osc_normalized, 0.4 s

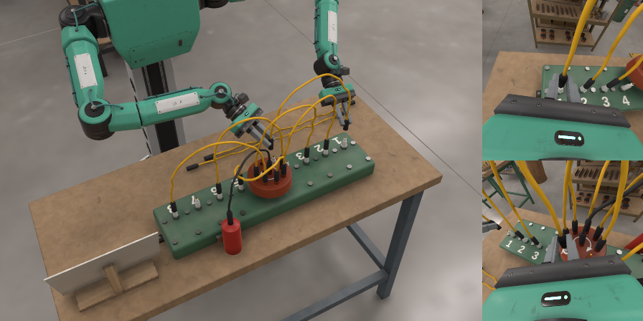R 683 146 221, 75 43 -51, 50 -86 1, 16. L 676 440 167, 84 -15 -52, -17 -98 0, 16. Base. Camera 1676 -382 1320, -63 27 -72, 44 89 -5

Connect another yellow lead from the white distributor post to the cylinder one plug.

[0.056, 0.037, -0.024, 0.012, -0.019, -0.014, 1.00, 0.062, -0.007, -0.024, -0.004, -0.017, 0.010, 1.00, 0.000, 0.000, 0.000]
